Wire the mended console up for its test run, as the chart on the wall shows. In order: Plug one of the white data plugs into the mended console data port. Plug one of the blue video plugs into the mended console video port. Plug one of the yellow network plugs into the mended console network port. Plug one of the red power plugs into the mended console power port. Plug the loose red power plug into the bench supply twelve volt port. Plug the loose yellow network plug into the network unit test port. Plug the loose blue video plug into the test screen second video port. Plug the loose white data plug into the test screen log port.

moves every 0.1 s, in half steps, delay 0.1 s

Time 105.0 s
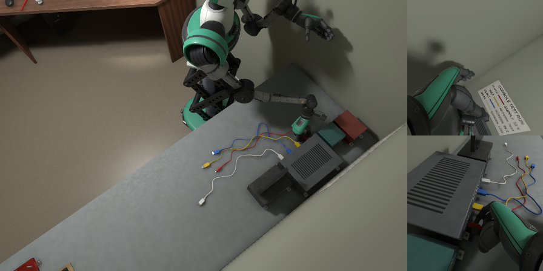C567 R612861391540587472418520447000t516535606i518556609m507545563r490544556l478542551e533808436 L612756471521512403403490478096t515512623i521394624m504394625r487393622l472396602e553820551

R519494483
hold
hold
hold
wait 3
R510494495
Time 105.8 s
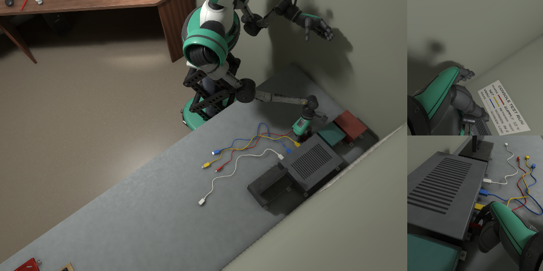C567 R613861390540587472418520447000t516536606i518557609m507545563r490544556l478542551e534808436 L612756471521512403403490478096t515512623i521394624m504394625r487393622l472396602e553820551

R506496498
R502498500
R500500502
hold
hold
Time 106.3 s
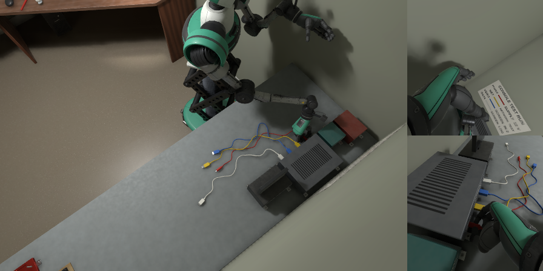C567 R613861391540587472418521446000t517535606i518556609m507545563r490544556l478542551e532809436 L613756470521512403403490478096t515512623i521394624m504394625r487393622l472396602e553820551

Rt504524483i506474480
hold
Rt503519488i505479486
R502498498t501507496i502492496
R504498496t500499500i500500501
Rt500499500i500501500
Rt500498500i499501500
Rt500497500i499501499
